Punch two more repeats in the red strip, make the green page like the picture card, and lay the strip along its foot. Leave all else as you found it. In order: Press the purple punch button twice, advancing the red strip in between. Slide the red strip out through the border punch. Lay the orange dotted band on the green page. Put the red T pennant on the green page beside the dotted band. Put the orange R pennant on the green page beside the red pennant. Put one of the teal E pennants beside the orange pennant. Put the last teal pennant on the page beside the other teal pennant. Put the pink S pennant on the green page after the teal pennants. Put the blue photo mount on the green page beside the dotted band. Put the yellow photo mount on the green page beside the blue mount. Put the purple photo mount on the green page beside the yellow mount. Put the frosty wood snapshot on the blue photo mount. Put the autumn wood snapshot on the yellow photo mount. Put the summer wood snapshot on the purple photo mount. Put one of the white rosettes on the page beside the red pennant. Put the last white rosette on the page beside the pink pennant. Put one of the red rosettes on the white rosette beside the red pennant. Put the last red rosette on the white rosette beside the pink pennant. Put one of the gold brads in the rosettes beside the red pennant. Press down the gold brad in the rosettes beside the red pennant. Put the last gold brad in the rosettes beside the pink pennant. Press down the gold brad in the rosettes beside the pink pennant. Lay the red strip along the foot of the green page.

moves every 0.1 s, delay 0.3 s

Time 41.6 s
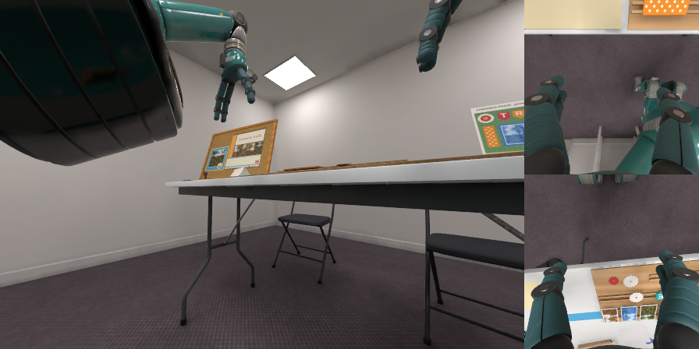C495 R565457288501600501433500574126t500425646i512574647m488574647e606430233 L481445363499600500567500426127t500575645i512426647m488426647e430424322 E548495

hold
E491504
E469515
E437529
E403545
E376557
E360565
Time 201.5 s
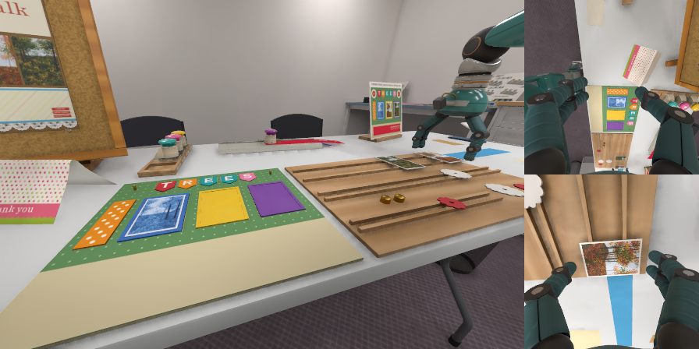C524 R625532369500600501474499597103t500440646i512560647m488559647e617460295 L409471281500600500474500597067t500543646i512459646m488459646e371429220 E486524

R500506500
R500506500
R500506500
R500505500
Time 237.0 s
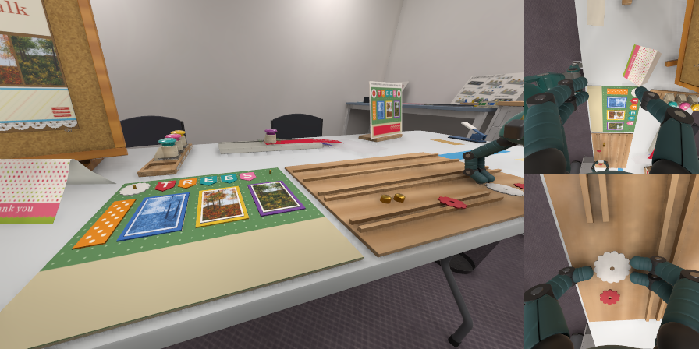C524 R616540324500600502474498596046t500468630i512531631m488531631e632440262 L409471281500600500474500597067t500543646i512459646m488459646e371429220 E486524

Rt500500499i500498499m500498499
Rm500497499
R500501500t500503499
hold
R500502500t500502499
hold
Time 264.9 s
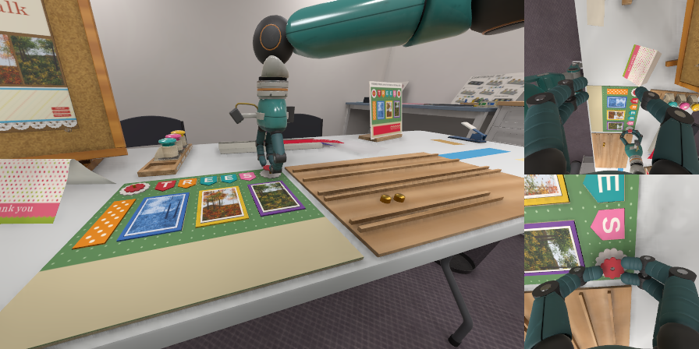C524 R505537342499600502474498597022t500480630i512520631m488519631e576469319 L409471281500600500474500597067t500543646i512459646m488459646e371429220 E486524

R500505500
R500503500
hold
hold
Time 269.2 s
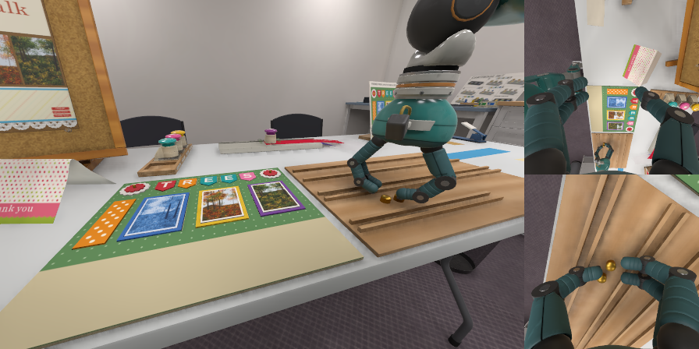C524 R552537314499600501429499571023t500480629i512519631m488519631e620457291 L409471281500600500474500597067t500543646i512459646m488459646e371429220 E486524

R500500500
hold
hold
hold
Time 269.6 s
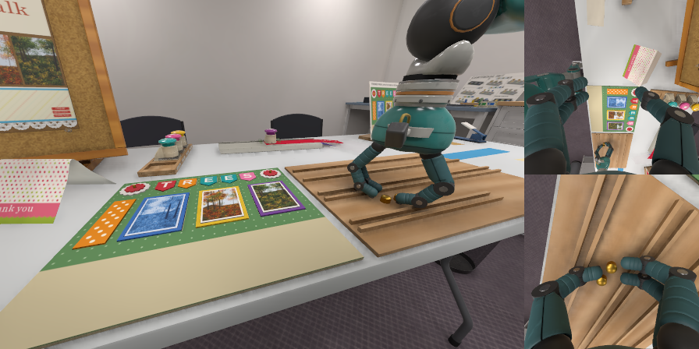C524 R552539314499600501429498571022t500480629i512519631m488518629e621457291 L409471281500600500474500597067t500543646i512459646m488459646e371429220 E486524

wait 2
Rt500504500i500496500m500497500
R500500499t500505500i500495500m500495500
Rt500505500i500495500
R500500500t500503500i500495500m500495500
Rt500503500i500495500m500495500
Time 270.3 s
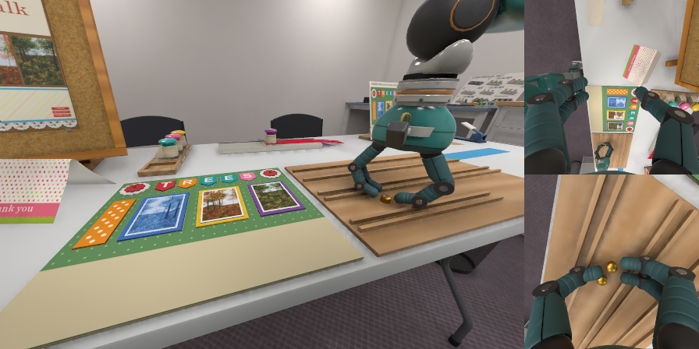C524 R552538314499600501429499571019t500481629i512518631m488518630e621457291 L409471281500600500474500597067t500543646i512459646m488459646e371429220 E486524

Rt500503500i500495500m500495500
Rt500503500i500495500m500495500
Rt500504500i500495500m500495500
Rt500504500i500495500m500495500
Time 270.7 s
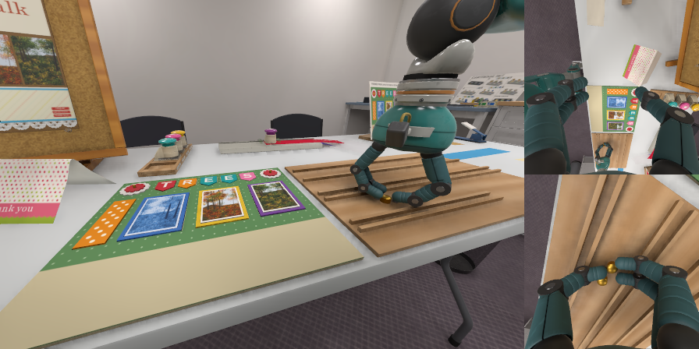C524 R552538314499600501429499571009t500486629i512512631m488512630e621457291 L409471281500600500474500597067t500543646i512459646m488459646e371429220 E486524

Rt500501499i500499499m500499499
Ri500499498
hold
hold
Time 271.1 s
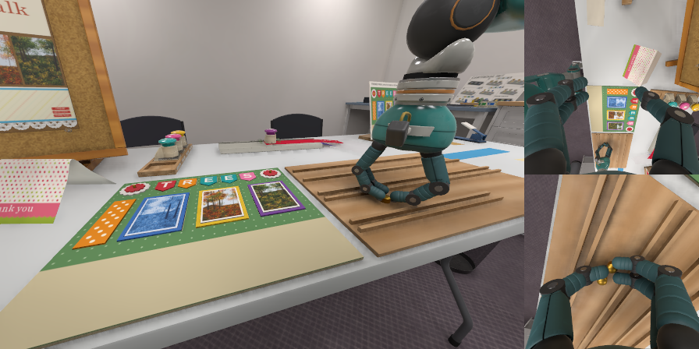C524 R552538314499600501429499571004t500488631i512509632m488509632e621457291 L409471281500600500474500597067t500543646i512459646m488459646e371429220 E486524

hold
hold
hold
hold
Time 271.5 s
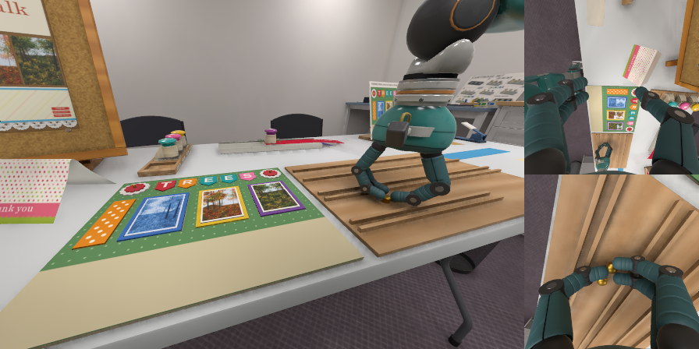C524 R552538314499600501429499571005t500487630i512509631m488509631e621457291 L409471281500600500474500597067t500543646i512459646m488459646e371429220 E486524

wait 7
R500494500
R499487500
R494476501500502500500
R486467502500504499500
R469467503500505499500
R452472505500507500500
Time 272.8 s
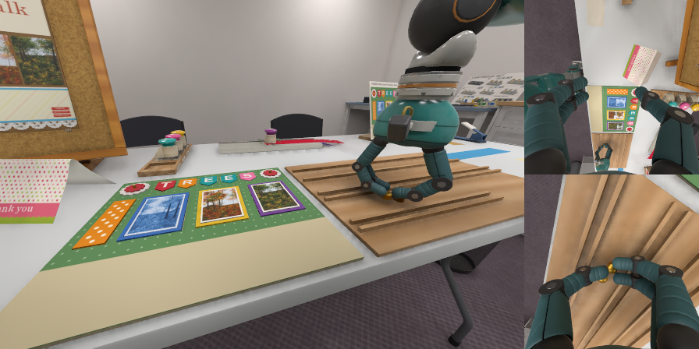C524 R552536314499600501429499571005t500487630i512509631m488509631e621456290 L409471281500600500474500597067t500543646i512459646m488459646e371429220 E486524

R442482506500508500500e454510543
R437491506500508500500e445511543
R435497506500508500500e438512539
R434500506500508500500e437512532
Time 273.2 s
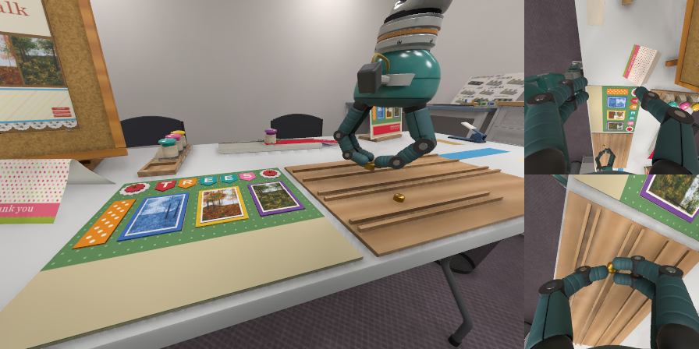C524 R539522315499600501435499576005t500487630i512509631m488509630e613456299 L409471281500600500474500597067t500543646i512459646m488459646e371429220 E486524

R434499507501507500500e435508525
R434500506501507500500e435506518
R434501506500508500500e434506512
R435500506501508501500e436503506
